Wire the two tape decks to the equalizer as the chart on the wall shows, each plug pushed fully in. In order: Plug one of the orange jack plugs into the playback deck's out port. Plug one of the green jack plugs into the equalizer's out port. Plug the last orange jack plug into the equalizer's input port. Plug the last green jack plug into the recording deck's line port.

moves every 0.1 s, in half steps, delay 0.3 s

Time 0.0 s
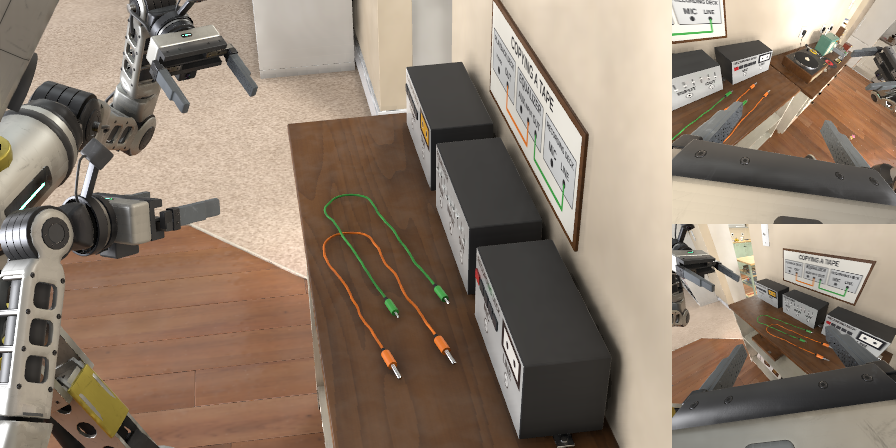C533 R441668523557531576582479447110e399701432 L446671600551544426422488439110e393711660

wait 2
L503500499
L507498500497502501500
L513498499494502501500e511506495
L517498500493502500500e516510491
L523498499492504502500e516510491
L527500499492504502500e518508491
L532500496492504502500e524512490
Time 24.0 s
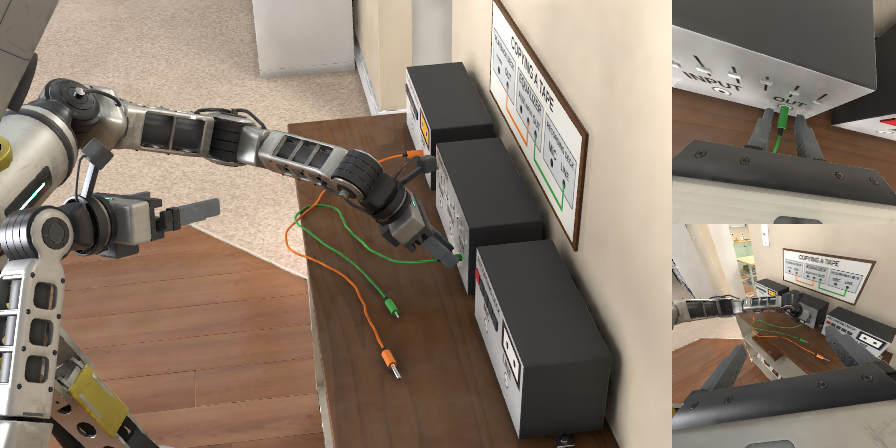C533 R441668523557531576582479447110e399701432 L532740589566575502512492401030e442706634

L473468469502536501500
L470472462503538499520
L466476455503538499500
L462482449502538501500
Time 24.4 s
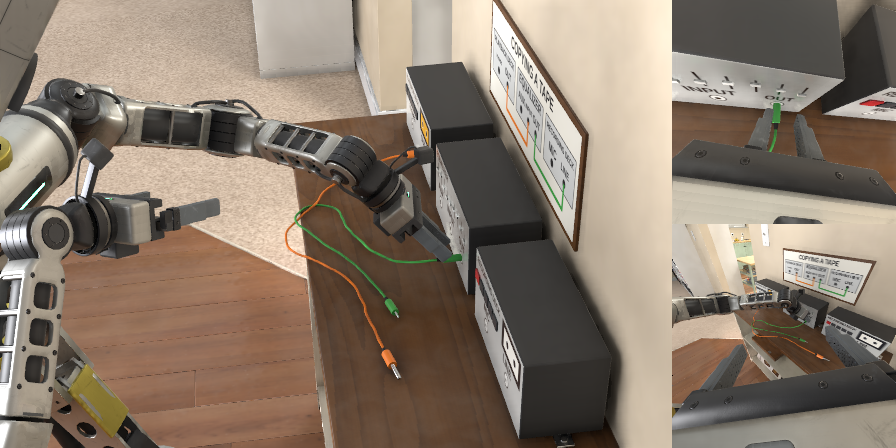C533 R441668523557531576582479447110e399701432 L529734586565575491494494400030e440703639

L459486443500538500500
L459490440500538500500
L459494440503538499500
L462498439503538499500
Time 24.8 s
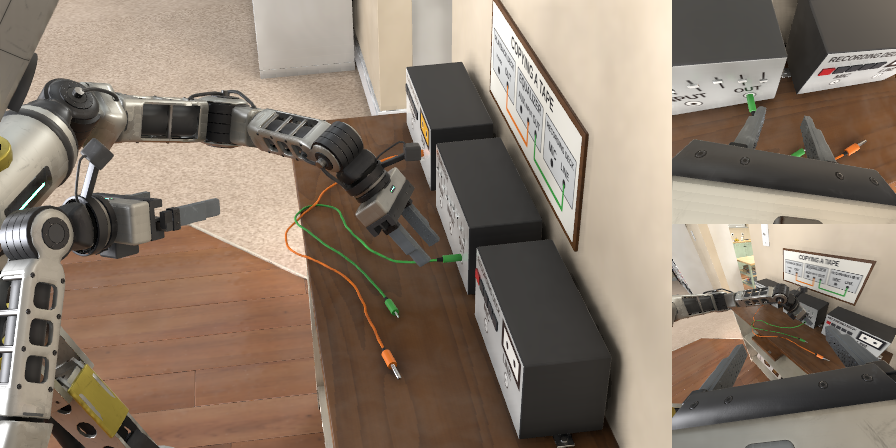C533 R441668523557531576582479447110e399701432 L522729576561575474466496406050e439701641

L463502438501538498500
L463504441500538500500
L467508446500536500500
L471510446501536498500
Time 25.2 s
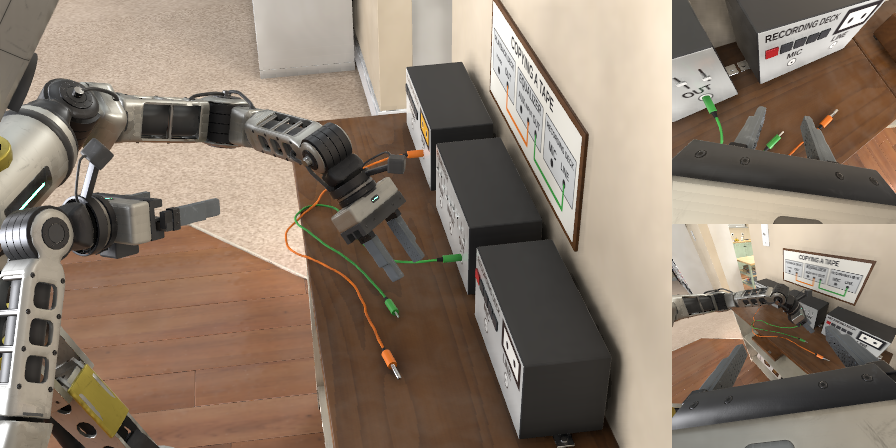C533 R441668523557531576582479447110e399701432 L513727563551576459441497420050e440701640

L477514452501538498500
L482516459501538498500
L489518470501534498500
L493516478501528498500
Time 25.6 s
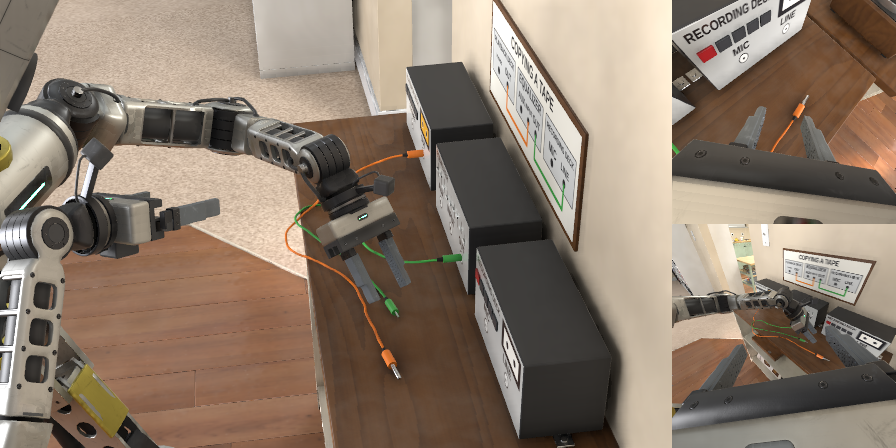C533 R441668523557531576582479447110e399701432 L506729551539576447421498439050e442702636

L499512487500522500500
L500508493500516500500
L501504498
hold
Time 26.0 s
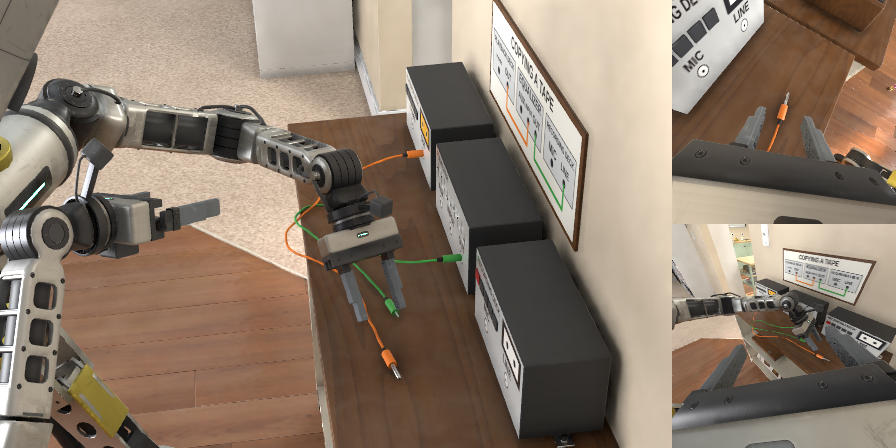C533 R441668523557531576582479447110e399701432 L503732544526576440409500459050e444704632

hold
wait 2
L504518491500502500478
L507536483
L508550478500502500500
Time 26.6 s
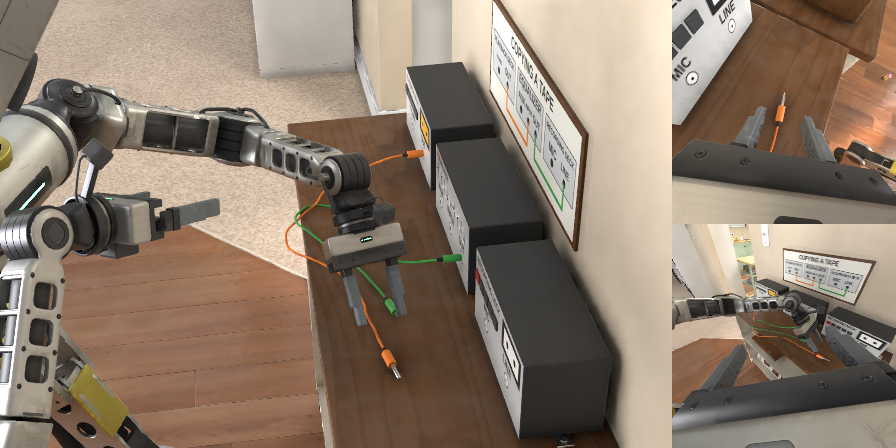C533 R441668523557531576582479447110e399701432 L503734543521576438405500468050e445704631

L508552481500502500500
L505544486
L503532492
L501522498
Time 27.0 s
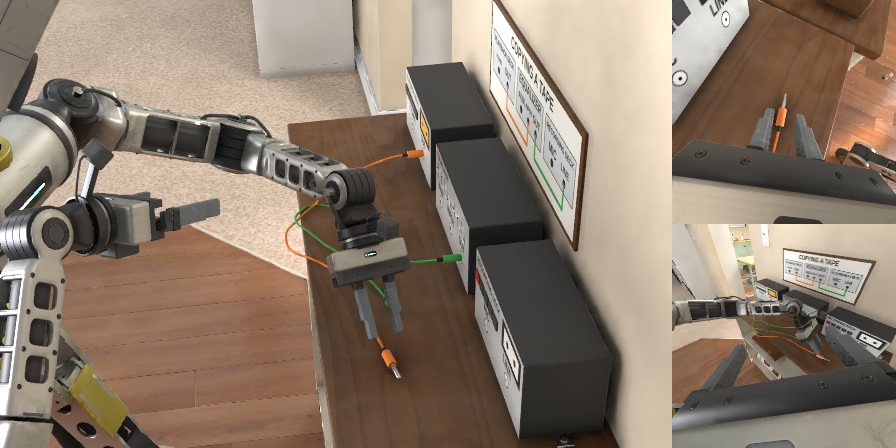C533 R441668523557531576582479447110e399701432 L504740540520576438405500469028e445707627

L500512500
hold
hold
L500500500500500500472
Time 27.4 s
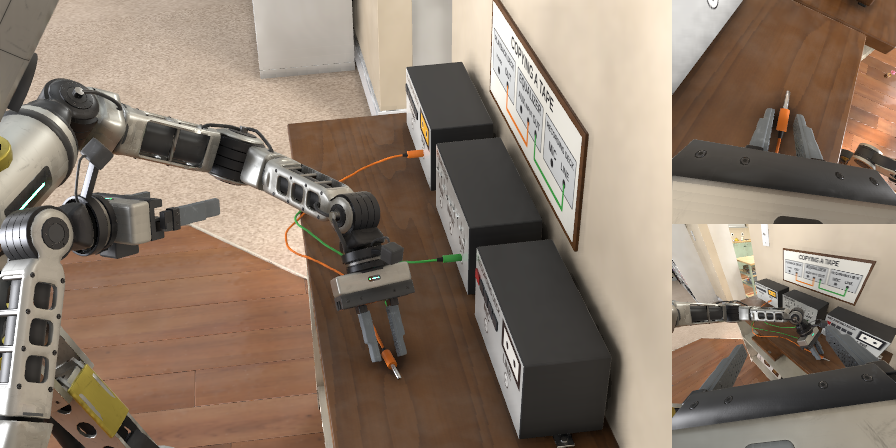C533 R441668523557531576582479447110e399701432 L505748538520576438405500470028e445709625

hold
hold
hold
hold
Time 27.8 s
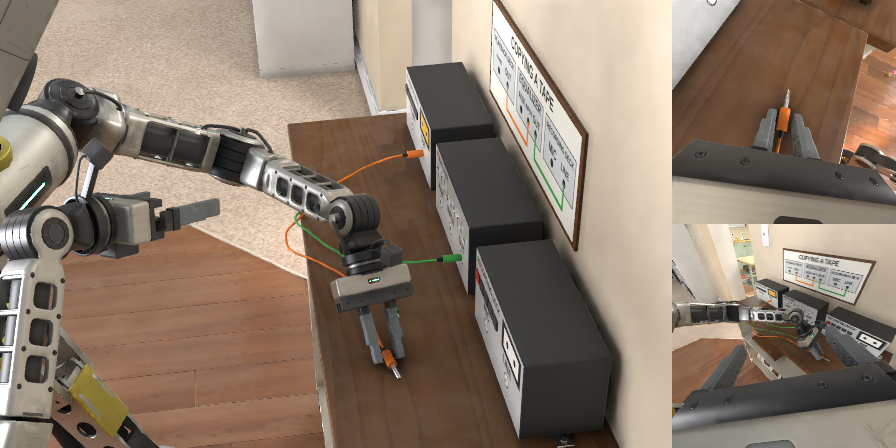C533 R441668523557531576582479447110e399701432 L505748538520576438405500470022e445710625

hold
L501488503500492500500
L500474507500484500500
L500462517500474500500
L501458530500468500500
L504458544500464500500
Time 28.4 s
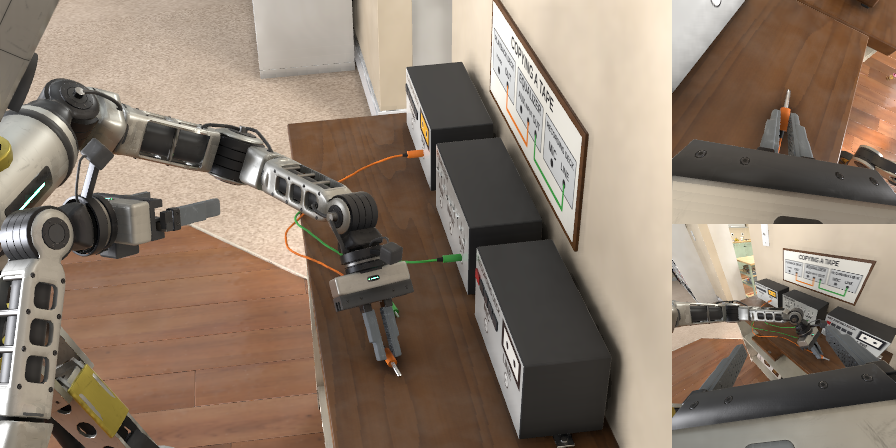C533 R441668523557531576582479447110e399701432 L505747538522576438406500466012e445709625

L506464558500462500500
L508472569500462500500
L508478576499464502500
L511482583499464502500
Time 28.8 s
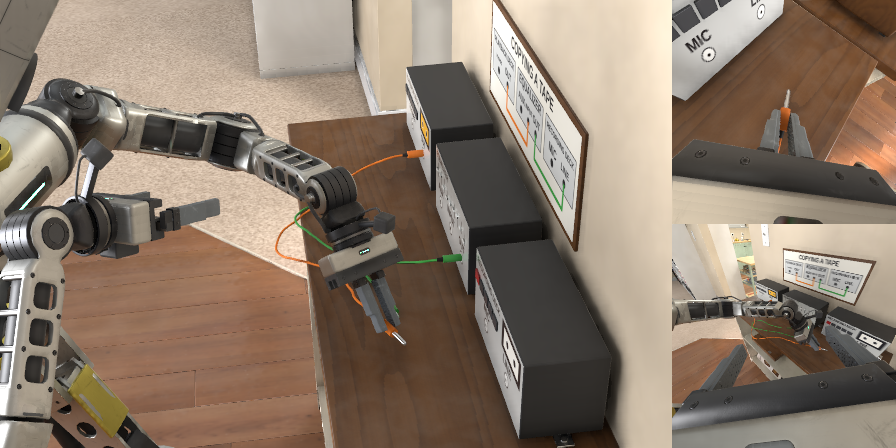C533 R441668523557531576582479447110e399701432 L506738546537576446417500444012e443707632

L514488590500462500500e473476547
L514494592502462501500
L515498595502462501500
L516502593500462500500
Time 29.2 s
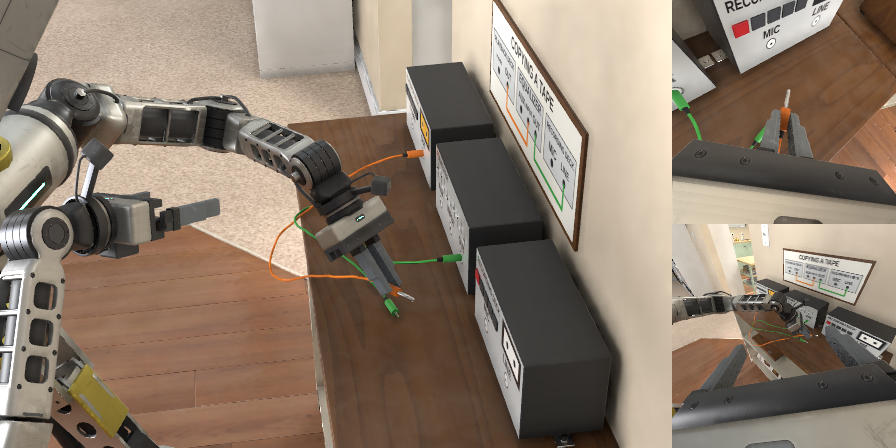C533 R441668523557531576582479447110e399701432 L507733561548576456433499426012e438703642

L517506592500464500500
L519508589500464500500
L519512581500464500500
L518514569500466500500
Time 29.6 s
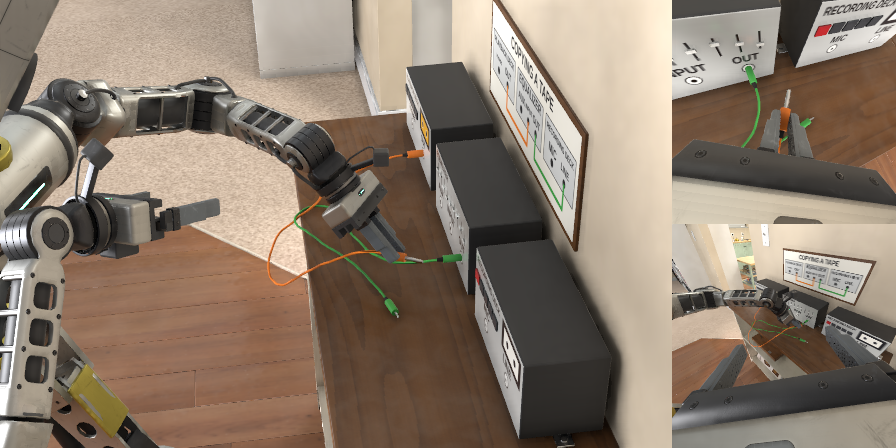C533 R441668523557531576582479447110e399701432 L511733581559576472458499409012e431699651

L517512556500470500500
L515512542500474500500
L512514532500476500500
L512514525500476500500
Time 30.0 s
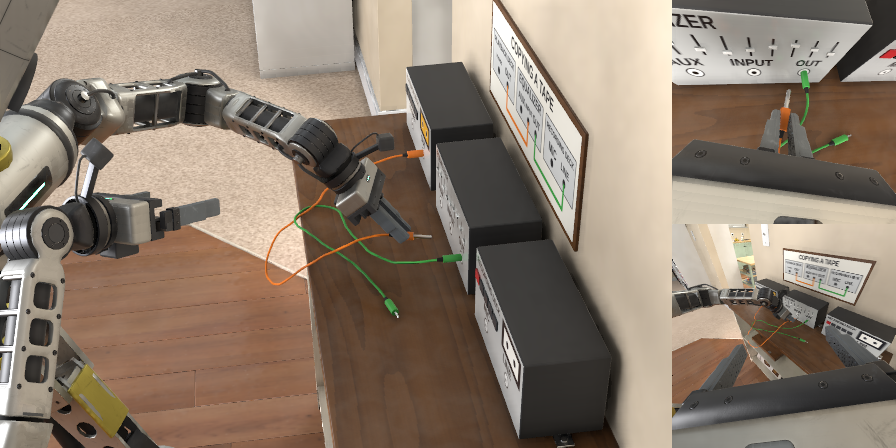C533 R441668523557531576582479447110e399701432 L515735600565576490486499401012e427697655

L515514520500476500500
L513512514500480500500
L507510507503486499500
L505504503501492498500
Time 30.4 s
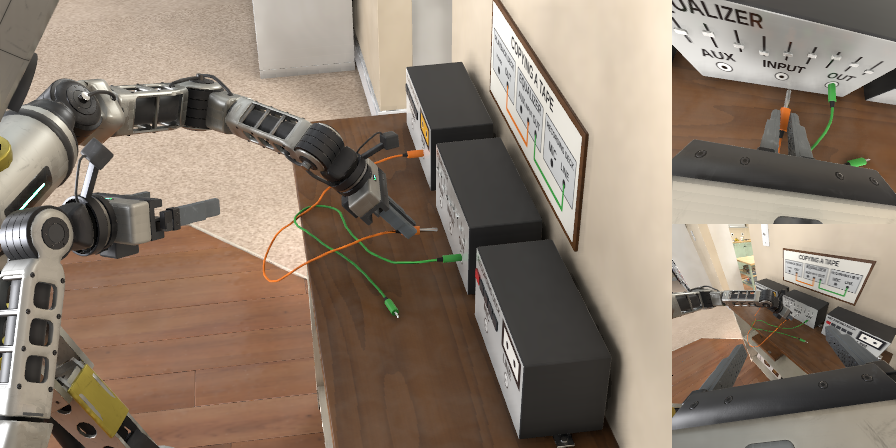C533 R441668523557531576582479447110e399701432 L518738607565576502504499400012e427699654

hold
L500500500500500500500
hold
hold
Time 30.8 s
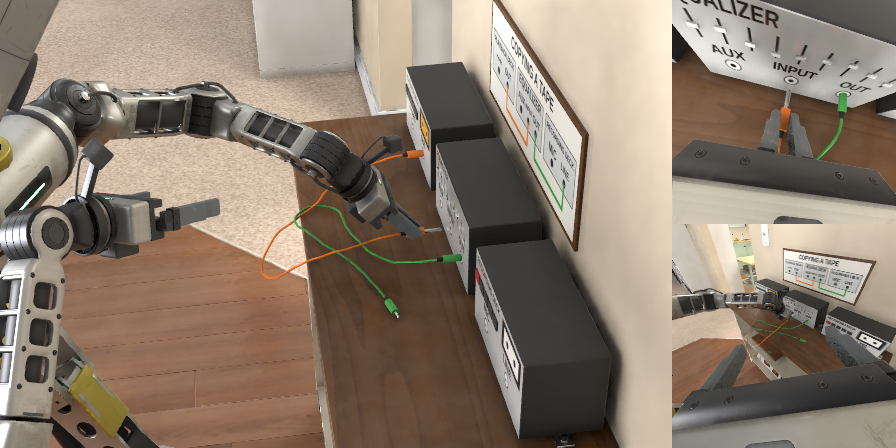C533 R441668523557531576582479447110e399701432 L519740609565575508513499401012e429701651

hold
L506498502500502500500
L515498503
L518500503500502500500
L514502500
L513500502
L516500501
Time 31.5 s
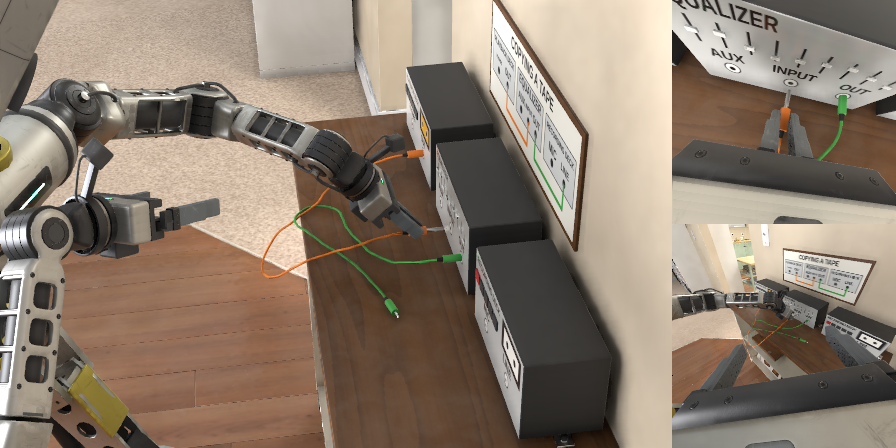C533 R441668523557531576582479447110e399701432 L521740609565576508513499401012e430701651

L518500503
L519498501
L520500502
L523500501
